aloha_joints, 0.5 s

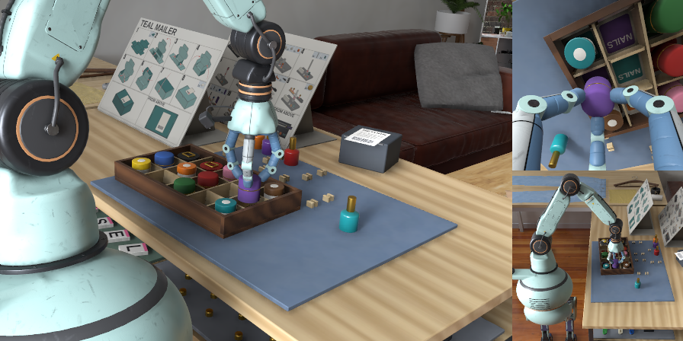R joints 84 23 118 17 38 -50, 20 -430 96, 0 -1 -100, 68 -74 1, 34, tips 0 -25 146, 22 13 146, -22 12 146. Torso joints 188. Base. Camera -789 271 518, 70 -62 -36, -64 -76 6
[1.470, 0.407, 2.055, 0.298, 0.671, -0.874, 0.24, 0.000, -0.025, 0.146, 0.022, 0.013, 0.146, -0.022, 0.012, 0.146, 0.188, 0.000, 0.000, 0.000]

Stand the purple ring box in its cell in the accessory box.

[1.457, 0.467, 2.071, 0.330, 0.596, -0.902, 0.13, 0.000, -0.016, 0.142, 0.011, 0.007, 0.141, -0.010, 0.005, 0.140, 0.188, 0.000, 0.000, 0.000]
